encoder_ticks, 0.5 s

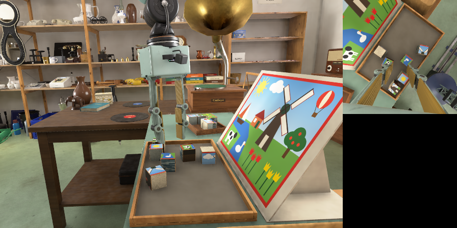R joints -2 42 111 -12 25 75, 771 -8 102, 5 -9 -99, -88 -47 0, 54. Torso joints 152. Camera 760 -625 307, 2 97 -24, 100 -3 -3
2028,2524,3307,1909,2336,2900,54,152

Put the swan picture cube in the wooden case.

2089,2536,3297,2048,2355,3044,54,152
